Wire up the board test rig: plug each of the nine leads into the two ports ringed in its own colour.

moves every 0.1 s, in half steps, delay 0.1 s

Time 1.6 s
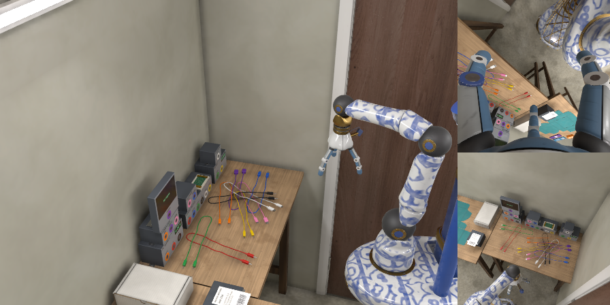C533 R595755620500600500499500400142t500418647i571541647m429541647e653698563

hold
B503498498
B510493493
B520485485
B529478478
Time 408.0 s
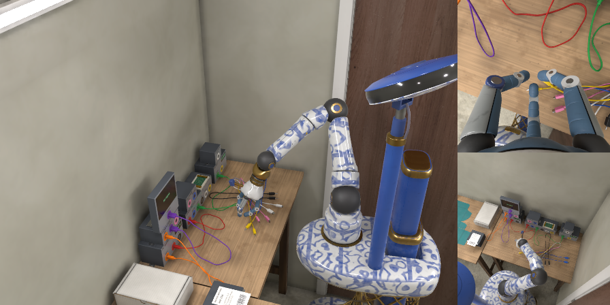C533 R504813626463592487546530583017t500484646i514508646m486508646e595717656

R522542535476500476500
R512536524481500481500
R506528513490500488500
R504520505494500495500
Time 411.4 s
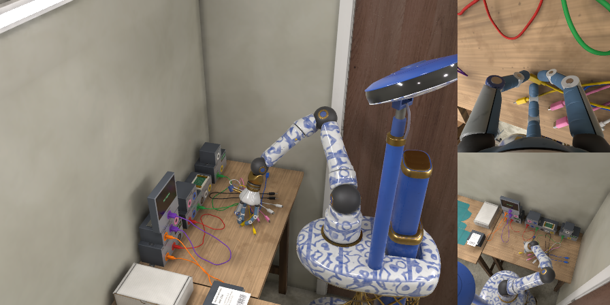C533 R503833636470593478574537556017t500483646i514508646m485509647e588731669

R499494503
R500486500
R502478499501500502500t500497500i503502500m498501499
R509478501494500508500
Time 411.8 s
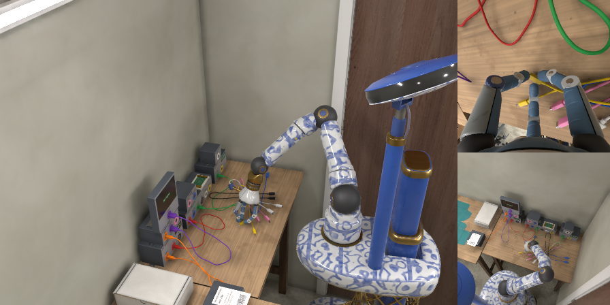C533 R502831637468593480578537550017t500483646i514508646m485509647e588730667

R520482504488500516500i502501501m498501500
R527486504485500519500
R527486504488500521500
R525486505488500521500
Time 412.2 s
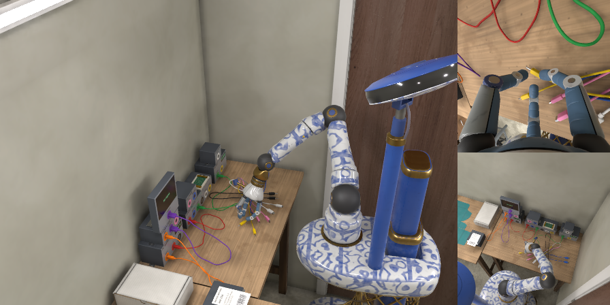C533 R506827638460588475574547547023t500481647i517510647m483510647e599732670

R525486505486500521500
R524486503485500519500
R522486503487500519500
R516490503490500514500
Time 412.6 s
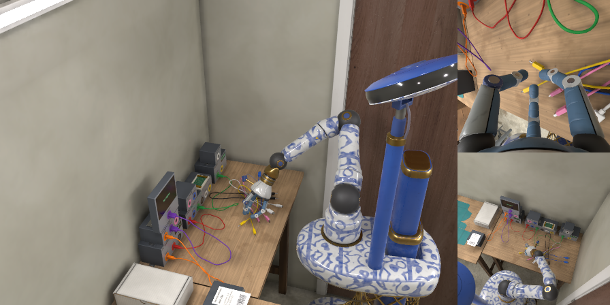C533 R510824638447578467566562542023t500481647i517509647m483510647e615740673

R511494501494498508500
hold
R500500500499500503500
hold
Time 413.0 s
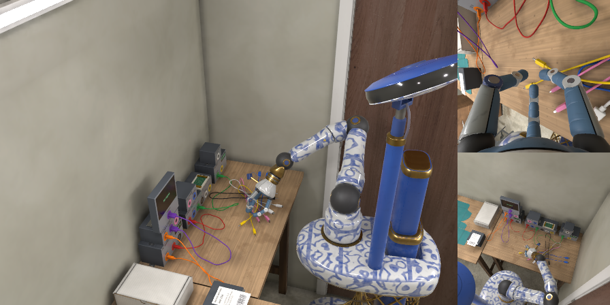C533 R513822638442573463561568540023t500481647i517509647m483510647e623747675

hold
hold
hold
hold
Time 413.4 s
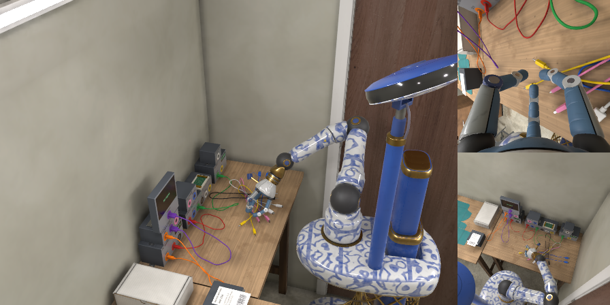C533 R512822638442572463561569539023t500481647i517509647m483510647e623748675

R485516499503490495500t500499500i501501500m499500500
R470532499506480492500
R460542498508476491500
R463540497506478492500
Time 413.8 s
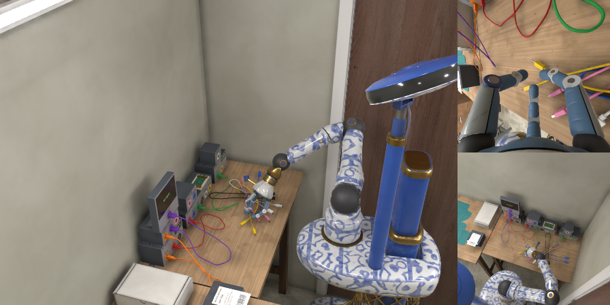C533 R510826638446575460560567544024t500480647i517510647m483510647e618750678

R475532495505486494500
R490526495
R499516496
R500512500
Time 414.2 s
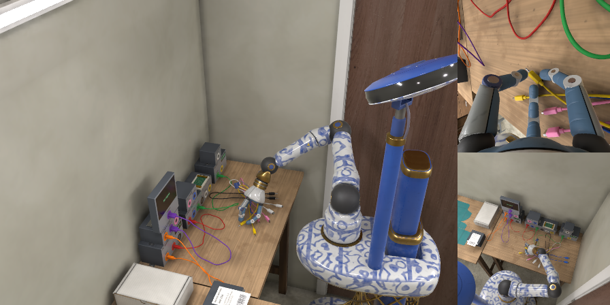C533 R504833637454578457557563553025t500480647i518510647m482510647e607755681

R500508500
hold
Rm500503501
Ri502504501m500504501
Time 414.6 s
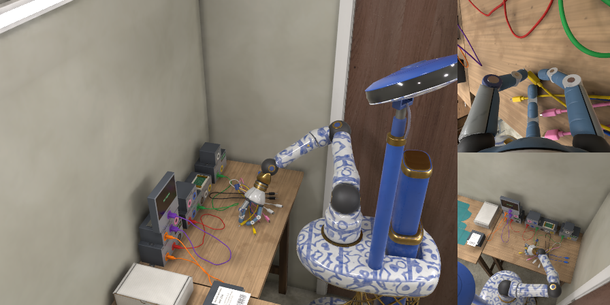C533 R505834637454578458557563553023t500480647i517507646m482507646e607756681

Ri502505501m500505501
Rt500504500i497501501m504501501
Rt500505500
Rt500505500m504500501
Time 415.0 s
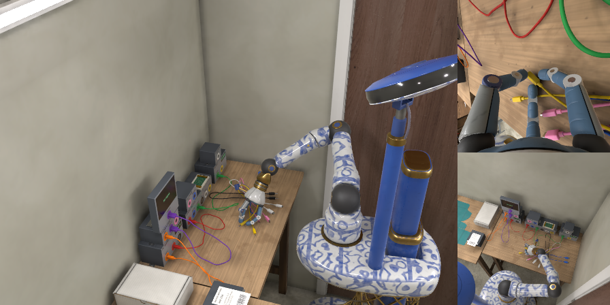C533 R505834637454578458557563553022t500480647i517507646m483507646e607756681

Rt500505500i496500501m504500501
Rt500505500i496500501m504500501
Rt500505500i496500500m505500500
Rt500505500i500502500m500502500
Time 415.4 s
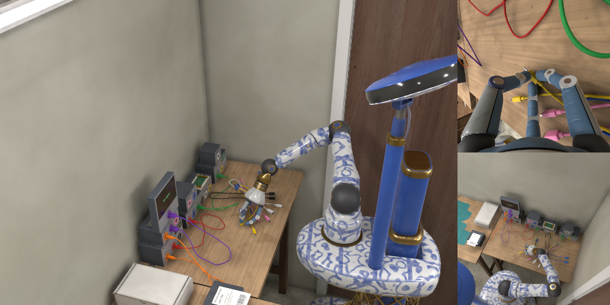C533 R505834637454578458557563553011t500487647i513505646m487505647e607756681

Rt500505500
Rt500504498i492498497m508498497
Rt500506496i489496495m512495495
Rt500503497i491497497m509497497
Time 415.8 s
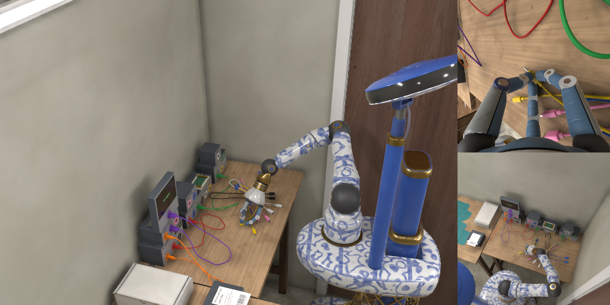C533 R504834637454578458557563553008t500491647i512505646m488505646e607756681

R500502500t500503498i491497496m509497496
R500504500t500503498i490497495m510497495
Rt500504498i489496494m511496494
R500506500t500505498i488496494m512496494
Rt500506497i487496493m513496493
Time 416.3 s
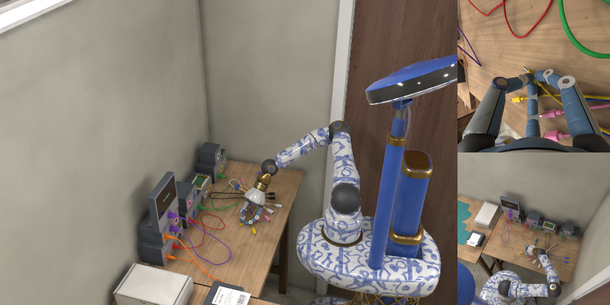C533 R504835637454578458557563553005t500492645i511504646m489503646e607756682

Rt500507496i486495492m514495492
R499506498t500508496i485495492m515495492
Ri484494491m516495491
Rt500509495i483494490m517494490
Rt500510495i482493489m518494489
Ri481492489m519493489
R500504500t500511495i480492488m520493488
R500496500t500511494i479492487m521492487
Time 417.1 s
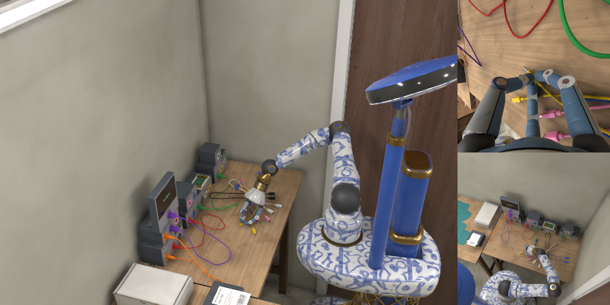C533 R504835637453577457557563553004t500492645i511503646m490503646e607756682

R502488499
R503480501
R506474505t500507496i478492486m522492486
R506470506t500506497
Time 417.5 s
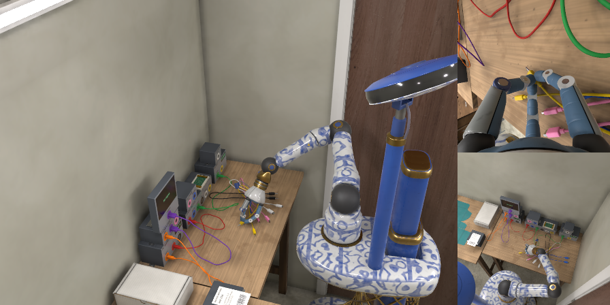C533 R505832637454578458557563553002t500496643i511503646m490503646e607755681

R506470505m522493486
R503476503
R503484501
R501492502
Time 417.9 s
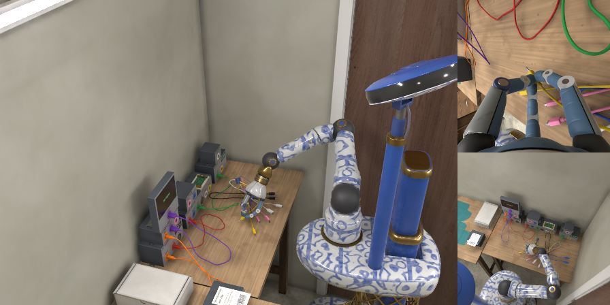C533 R506826638454578458557563553002t500496643i511503646m490503646e610753680

Rt500505498i477492486m523493486
hold
hold
hold
R500484506500502500500t500504498i476493485m524494485e506486494
